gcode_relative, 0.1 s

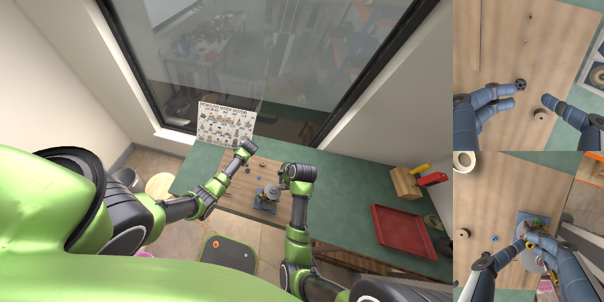R 473 -163 207, -9 -4 -99, -95 -30 10, 3, tips 0 -12 144, 12 5 145, -12 11 148. L 621 52 109, -3 -1 -100, 99 13 -3, 35, tips 0 27 130, 12 -26 131, -12 -26 131. Base. Camera 103 19 947, 54 17 -82, 29 -96 0

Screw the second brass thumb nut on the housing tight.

T1 G91 G1 X-0.2 Y-0.3 Z-0.3 A0.0 B0.0 C0.0 S8.0
T1 M100 (thumb) 0.0 -1.7 0.0
T1 M100 (index) 0.0 1.5 0.2
T1 M100 (middle) 0.0 1.8 -0.2
T2 G91 G1 X0.0 Y0.0 Z0.0 A0.0 B0.0 C0.0 S35.3
